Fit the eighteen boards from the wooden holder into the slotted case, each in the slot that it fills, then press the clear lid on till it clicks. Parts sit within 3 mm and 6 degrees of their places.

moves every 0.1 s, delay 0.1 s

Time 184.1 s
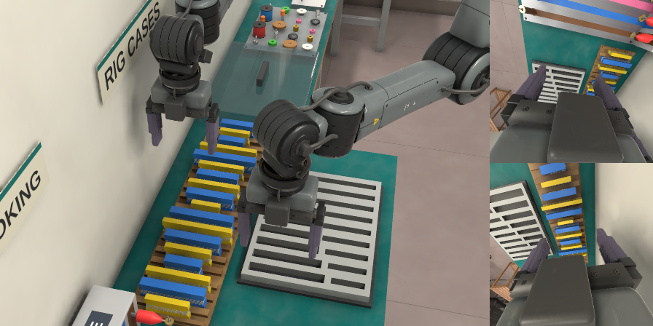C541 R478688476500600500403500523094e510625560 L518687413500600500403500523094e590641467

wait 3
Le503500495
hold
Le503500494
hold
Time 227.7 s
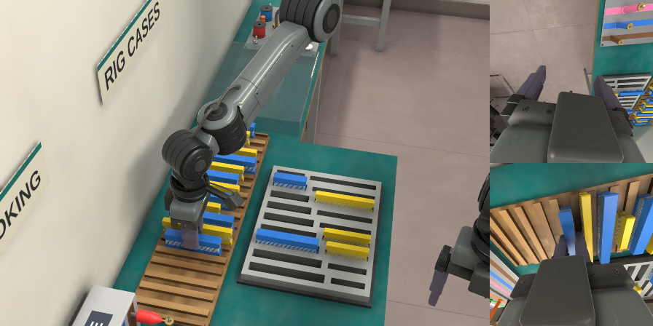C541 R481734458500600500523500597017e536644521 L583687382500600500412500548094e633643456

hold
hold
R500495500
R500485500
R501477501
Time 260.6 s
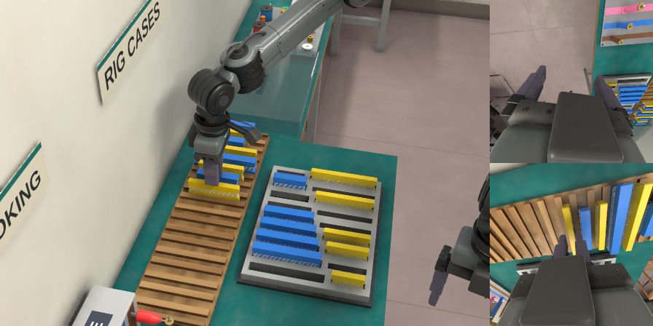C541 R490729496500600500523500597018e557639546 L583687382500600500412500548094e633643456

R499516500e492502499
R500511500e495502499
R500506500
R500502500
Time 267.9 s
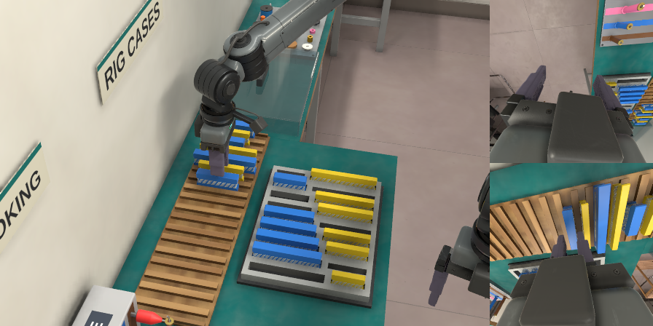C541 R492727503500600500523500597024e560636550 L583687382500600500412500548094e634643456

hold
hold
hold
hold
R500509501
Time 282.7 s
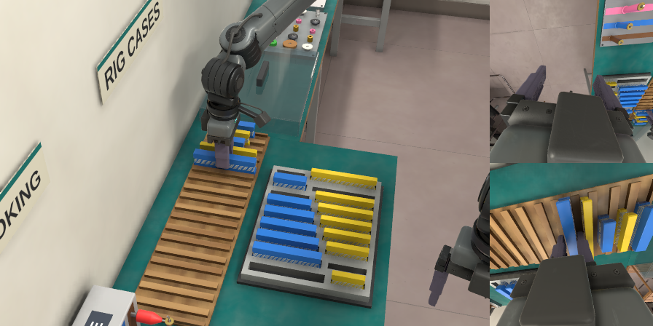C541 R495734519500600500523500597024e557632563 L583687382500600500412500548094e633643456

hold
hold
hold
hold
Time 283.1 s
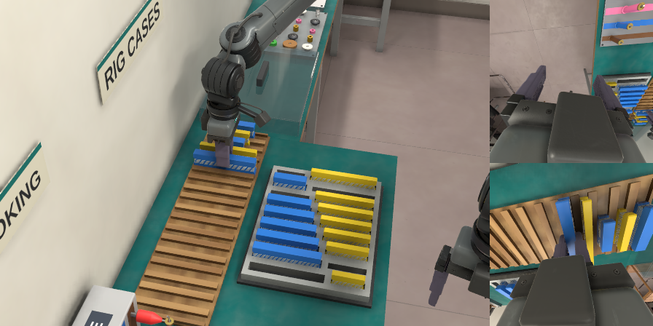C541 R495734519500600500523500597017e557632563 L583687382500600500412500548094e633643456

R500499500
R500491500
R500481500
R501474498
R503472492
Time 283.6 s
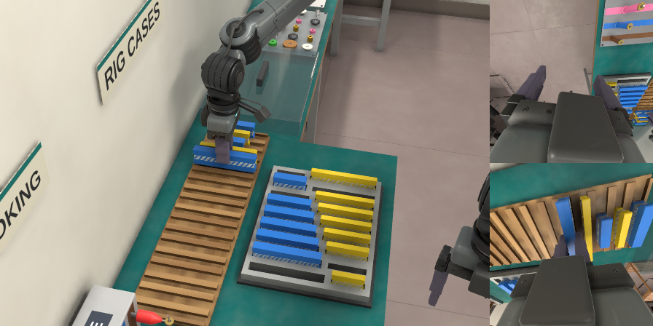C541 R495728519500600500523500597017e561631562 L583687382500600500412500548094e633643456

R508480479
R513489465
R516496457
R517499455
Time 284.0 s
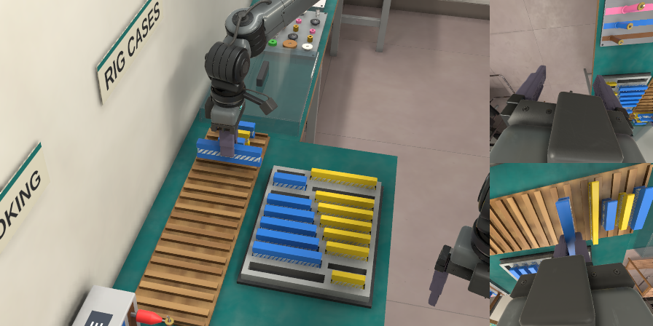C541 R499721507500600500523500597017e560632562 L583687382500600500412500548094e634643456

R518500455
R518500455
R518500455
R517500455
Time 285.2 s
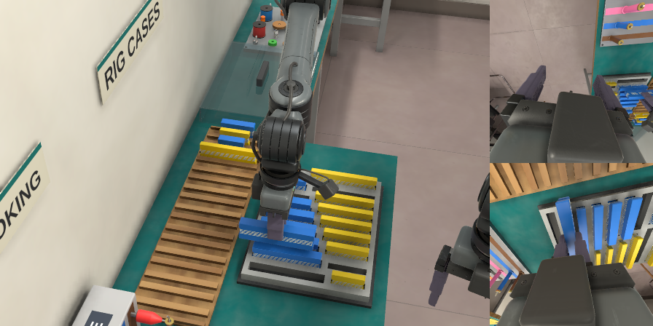C541 R522721448500600500523500597017e535644533 L583687382500600500412500548094e634643456

R508516481e495501479
R503518492e496501488
R500512499
hold
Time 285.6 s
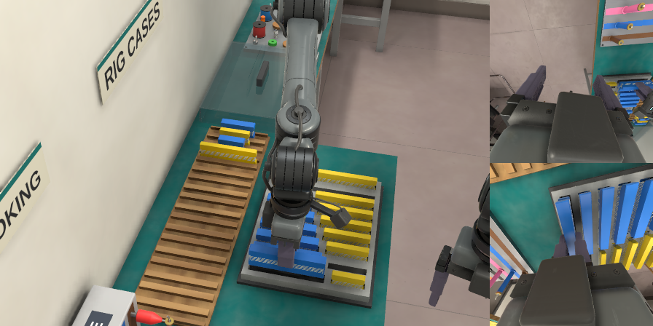C541 R524728441500600500523500597017e533644526 L583687382500600500412500548094e633643456

hold
hold
R499502500
R499504500
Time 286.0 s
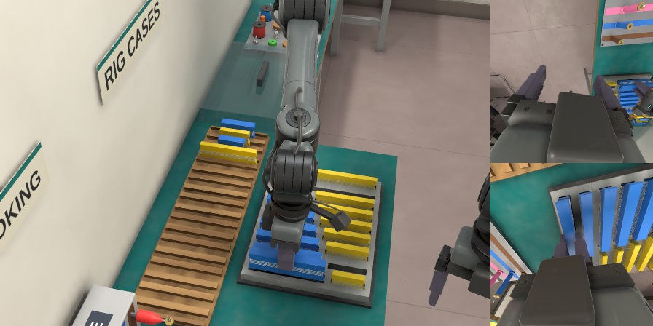C541 R525729441500600500523500597017e534644526 L583687382500600500412500548094e633643456

R500507500
R500510500
R500510500
R499508500500500500510
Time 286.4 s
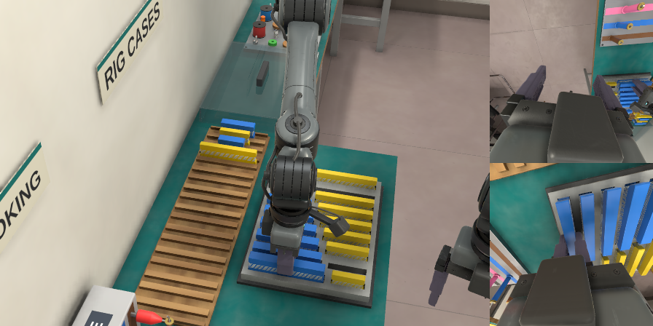C541 R525732441500600500523500597017e534644525 L583687382500600500412500548094e633643456

R499505500500500500507
hold
hold
hold
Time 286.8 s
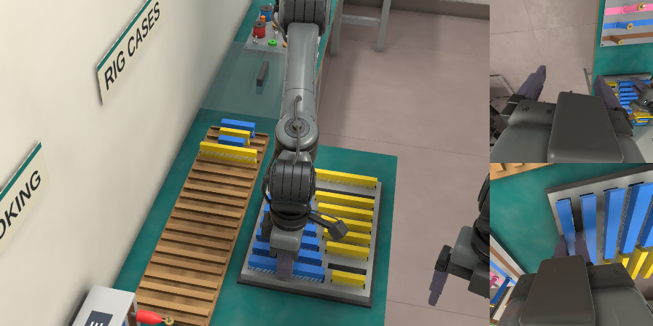C541 R524733441500600500523500597024e534644524 L583687382500600500412500548094e633643456

hold
R500498500
R501489500
R500480502500500500494
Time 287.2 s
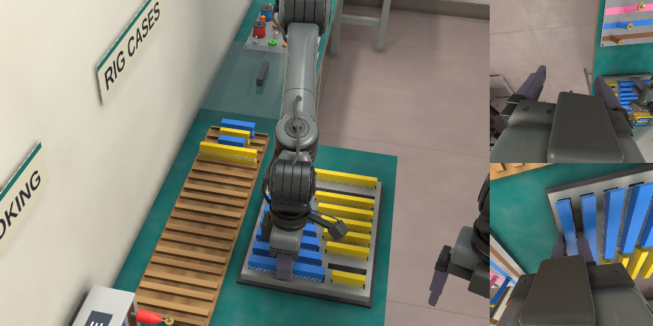C541 R525732441500600500523500597024e534644525 L583687382500600500412500548094e633643456

R497475509
R493475520
R489485534
R486495545
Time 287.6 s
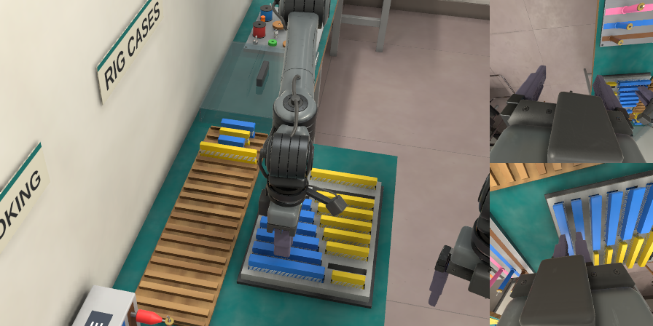C541 R522722449500600500523500597018e535644536 L583687382500600500412500548094e633643456

R484500549
R483501549
R483500549
R484500549
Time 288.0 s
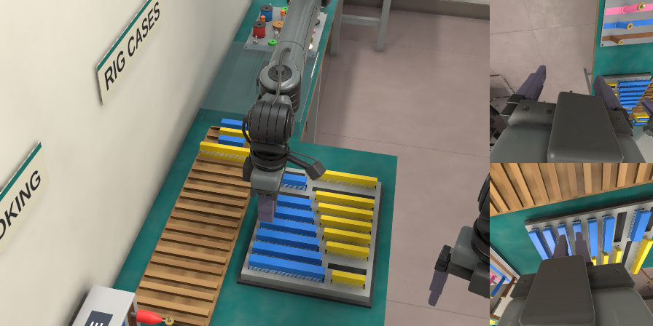C541 R515722471500600500523500597018e541640553 L583687382500600500412500548094e633643456

R484500549e518486530
R484500549e520485526
R484500549
R484501549
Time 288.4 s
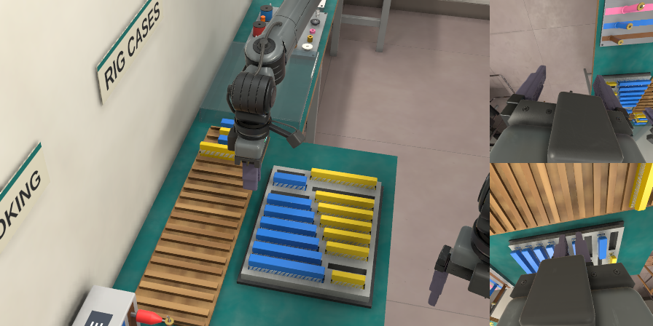C541 R508722492500600500523500597018e551633564 L583687382500600500412500548094e633643456

R484501549
R484500549
R484500548
R484502546e511495501
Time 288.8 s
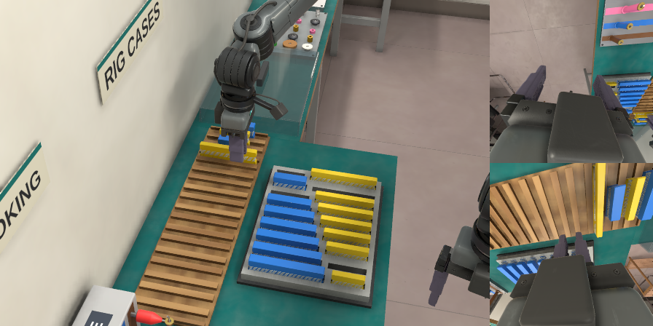C541 R501722514500600500523500597018e563629565 L583687382500600500412500548094e633643456

R487510538
R491517526
R496513512
hold
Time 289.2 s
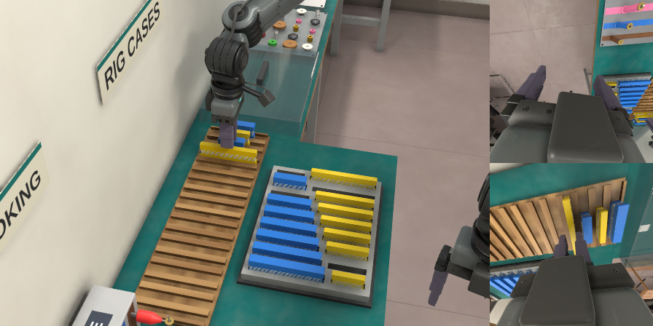C541 R497727526500600500523500597018e562628567 L583687382500600500412500548094e633643456

hold
hold
R499509500
R499517500
R500516499
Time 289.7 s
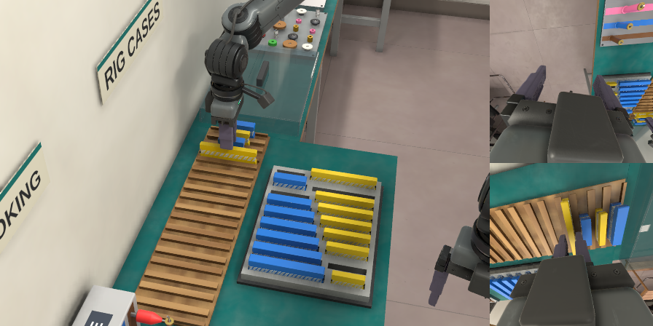C541 R497730526500600500523500597018e559629567 L583687382500600500412500548094e633643456

R501511500
R500506500
hold
R500500500
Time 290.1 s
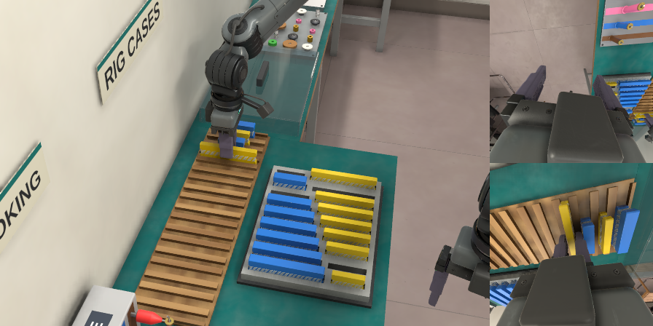C541 R497734526500600500523500597018e558630567 L583687382500600500412500548094e633643456

R501500500500500500482
hold
R500500500
hold
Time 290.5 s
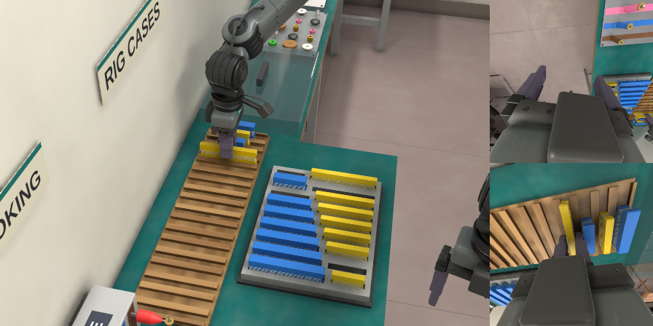C541 R497734526500600500523500597018e558629567 L583687382500600500412500548094e633643456

hold
hold
R500498500
R500490500
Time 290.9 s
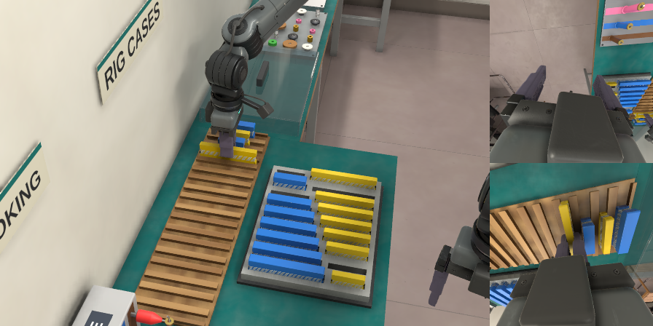C541 R497734526500600500523500597011e558629567 L583687382500600500412500548094e633643456

R501481500
R503474499
R507473496
R519480489
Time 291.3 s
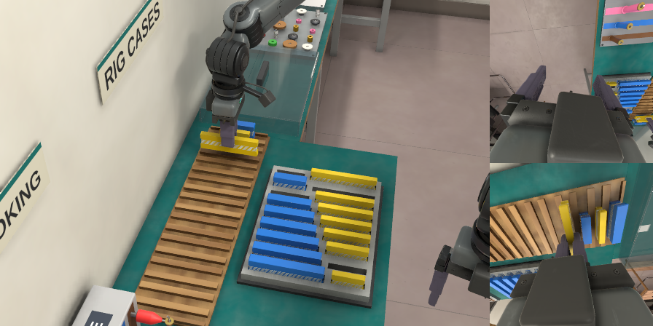C541 R498723525500600500523500597011e564627566 L583687382500600500412500548094e633643456

R532489483
R539496480e503483524
R540499479
R540500479
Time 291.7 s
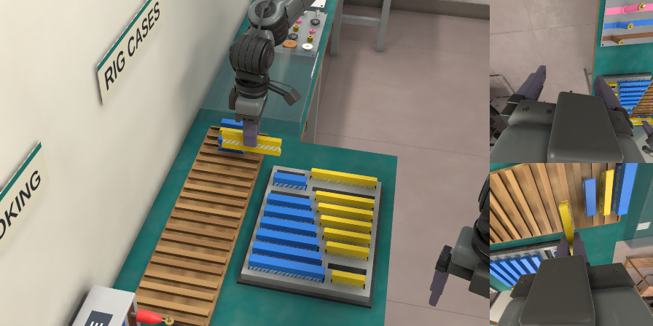C541 R514721517500600500523500597011e566621575 L583687382500600500412500548094e633644456

R541500479
R540501479
R540500480
R540500479
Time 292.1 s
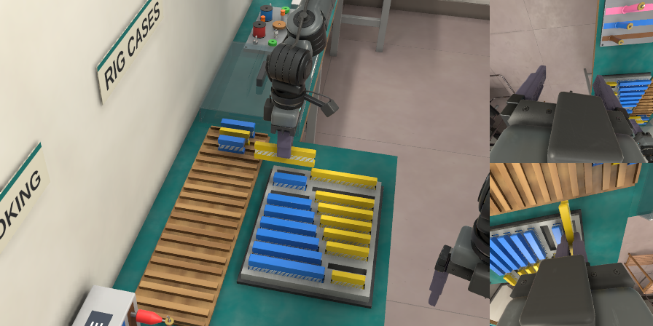C541 R531721507500600500523500597011e558620581 L583687382500600500412500548094e633643456

R541500479
R540500479
R539501480e481517484
R535505482e490517480
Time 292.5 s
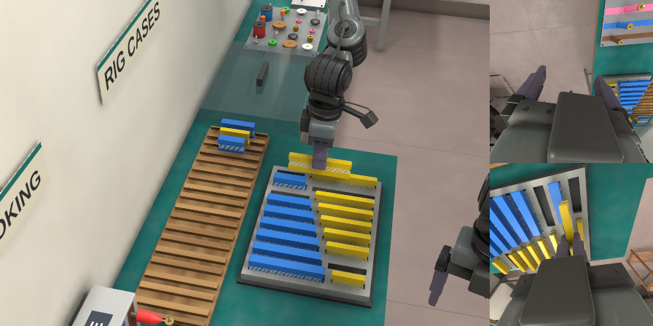C541 R549721498500600500523500597011e548626577 L583687382500600500412500548094e634643456

R529510485
R520516490
R509518496
R502512499
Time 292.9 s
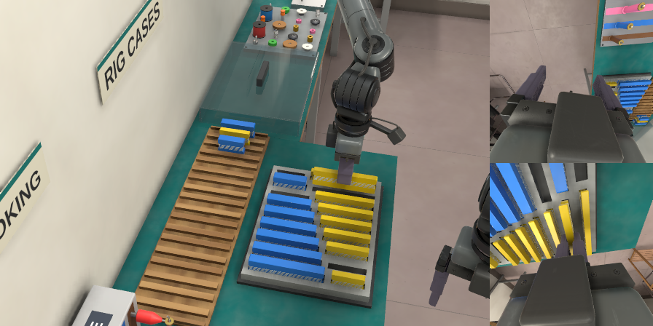C541 R558727494500600500523500597011e551630570 L583687382500600500412500548094e634644456

hold
hold
hold
R499501500
R499504500
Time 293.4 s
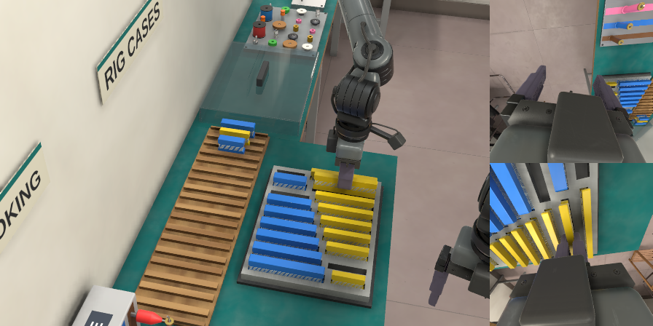C541 R558728494500600500523500597011e552630570 L583687382500600500412500548094e633644456

R500508500
R500510500
R500510500
R500508499500500500510
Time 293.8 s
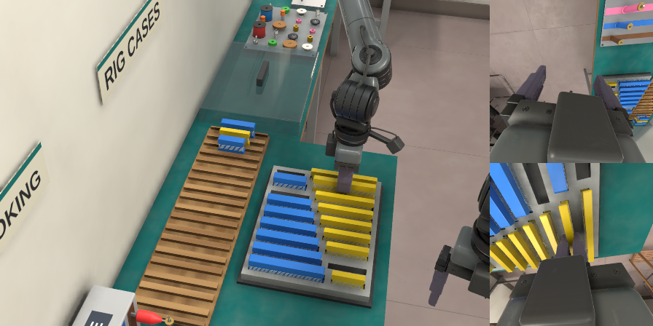C541 R558732494500600500523500597011e553631568 L583687382500600500412500548094e633644456

R500505500500500500507
hold
hold
hold
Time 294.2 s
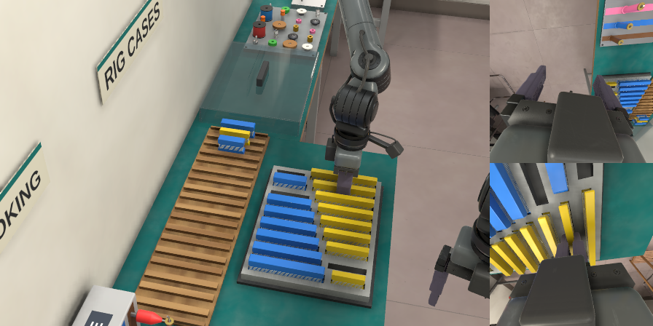C541 R558734494500600500523500597018e554631568 L583687382500600500412500548094e633644456

hold
R500498500
R500489500
R498480501500500500506
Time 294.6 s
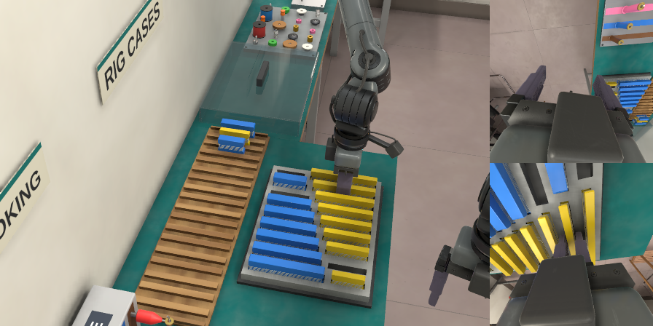C541 R558732494500600500523500597018e553630568 L583687382500600500412500548094e633644456

R491475506e486495513
R484475511
R473484518
R465495523
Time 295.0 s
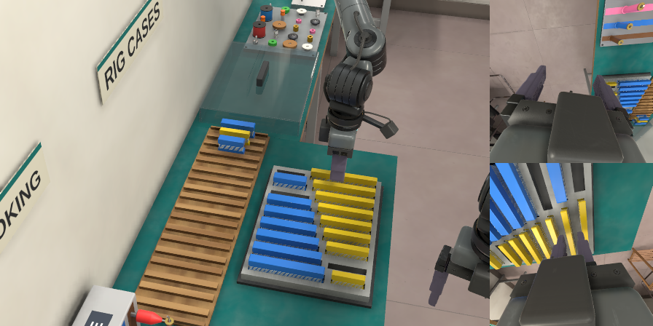C541 R551722498500600500523500597024e549626576 L583687382500600500412500548094e633643456

R462500526
R461500525
R461500525
R461500525e517489504
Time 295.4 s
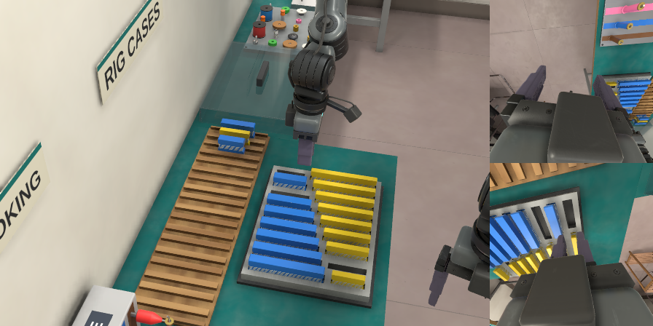C541 R534722510500600500523500597024e557619582 L583687382500600500412500548094e633643456

R462500525
R461500526
R462500526
R462500525
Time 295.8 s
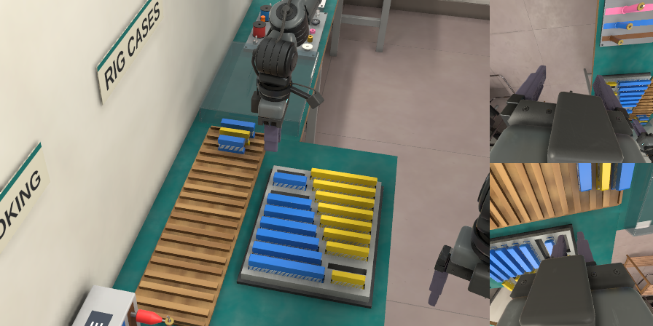C541 R517722521500600500523500597024e564618580 L583687382500600500412500548094e633643456

R462500525e497510491
R463502525
R469510520
R479517513
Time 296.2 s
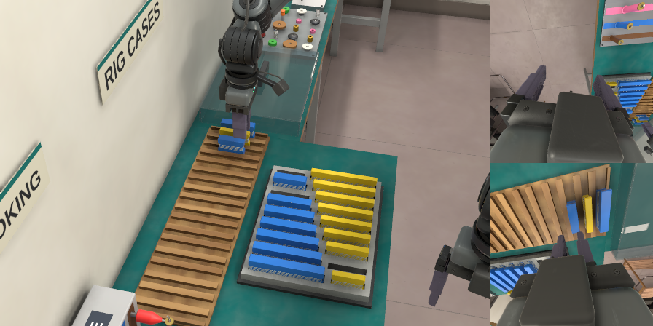C541 R502724532500600500523500597024e561622576 L583687382500600500412500548094e633643456

R489513507
hold
hold
hold
